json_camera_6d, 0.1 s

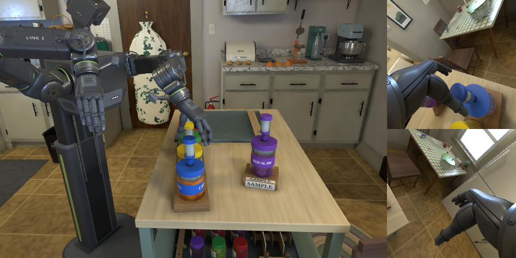R -242 -24 736, 3 92 40, 32 37 -87, 81, tips 13 -10 103, 18 89 104, 3 90 105, -11 90 102, -24 88 86. L -2 28 847, 2 92 39, -81 -21 54, 81, tips 13 10 103, 20 -89 104, 5 -89 105, -8 -34 56, -18 -32 50. Base. Camera 1447, -2 -92 -39
{"right": {"position": [-0.242, -0.024, 0.736], "rotation": [0.945, -0.153, 0.288, 0.325, 0.366, -0.872], "gripper": 0.081, "thumb": [0.013, -0.010, 0.103], "index": [0.018, 0.089, 0.104], "middle": [0.003, 0.090, 0.105], "ring": [-0.011, 0.090, 0.102], "little": [-0.024, 0.088, 0.086]}, "left": {"position": [-0.002, 0.028, 0.847], "rotation": [-0.580, 0.334, -0.743, -0.814, -0.211, 0.540], "gripper": 0.081, "thumb": [0.013, 0.010, 0.103], "index": [0.020, -0.089, 0.104], "middle": [0.005, -0.089, 0.105], "ring": [-0.008, -0.034, 0.056], "little": [-0.018, -0.032, 0.050]}, "base": [0.000, 0.000, 0.000]}

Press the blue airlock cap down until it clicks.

{"right": {"position": [-0.243, -0.024, 0.736], "rotation": [0.945, -0.153, 0.288, 0.325, 0.367, -0.872], "gripper": 0.081, "thumb": [0.013, -0.010, 0.103], "index": [0.018, 0.089, 0.104], "middle": [0.003, 0.090, 0.105], "ring": [-0.011, 0.090, 0.102], "little": [-0.024, 0.088, 0.086]}, "left": {"position": [0.011, 0.030, 0.839], "rotation": [-0.579, 0.334, -0.744, -0.815, -0.207, 0.542], "gripper": 0.081, "thumb": [0.013, 0.010, 0.103], "index": [0.020, -0.089, 0.104], "middle": [0.005, -0.089, 0.105], "ring": [-0.008, -0.034, 0.056], "little": [-0.018, -0.032, 0.050]}, "base": [0.000, 0.000, 0.000]}
